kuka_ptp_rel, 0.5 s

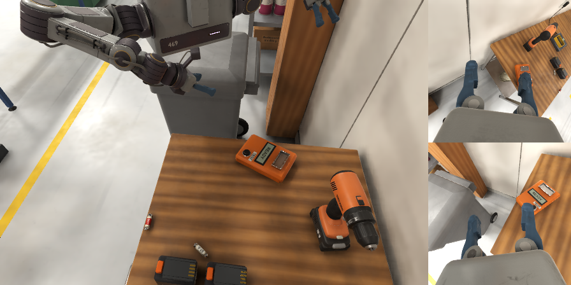R joints 140 54 40 129 11 -32 85, 315 -80 275, -4 81 -59, 100 7 4, 72. L joints 170 -18 -75 144 -62 -11 159, 307 364 366, 77 5 -64, 19 -97 16, 72. Torso joints 555. Base. Camera 914 -342 791, -57 28 -77, 45 90 -1

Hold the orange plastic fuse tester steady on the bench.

R: PTP_REL {A1 0.16, A2 0.16, A3 -0.11, A4 -0.01, A5 0.16, A6 -0.18, A7 -0.11}
L: PTP_REL {A1 0.00, A2 -0.15, A3 0.07, A4 0.17, A5 -0.02, A6 0.06, A7 0.05}
SET_base({forward 34.2, left 23.3, turn_left 12.02})
